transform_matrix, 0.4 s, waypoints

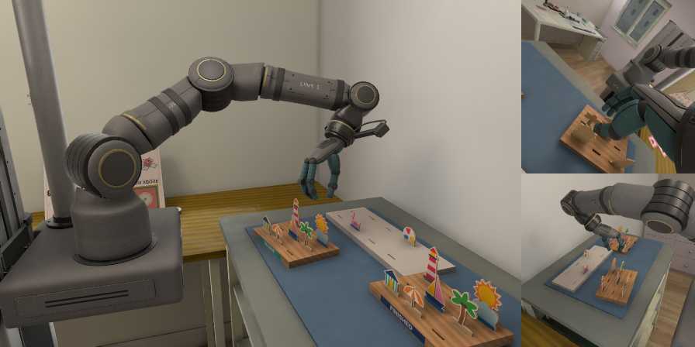R 463 -5 137, -5 -18 -98, -98 -20 9, 25, tips 13 21 104, 18 58 105, 4 58 105. Base. Camera 198 -697 396, 19 94 -28, 98 -21 -4
matrix: 0.216 -0.975 -0.051 0.463 -0.962 -0.204 -0.183 -0.005 0.168 0.089 -0.982 0.137; gripper: 0.025; thumb: 0.013 0.021 0.104; index: 0.018 0.058 0.105; middle: 0.004 0.058 0.105
base: 0.000 0.000 0.000

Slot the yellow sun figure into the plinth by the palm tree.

matrix: 0.216 -0.975 -0.051 0.423 -0.962 -0.204 -0.184 -0.005 0.169 0.089 -0.982 0.190; gripper: 0.026; thumb: 0.013 0.020 0.104; index: 0.018 0.059 0.105
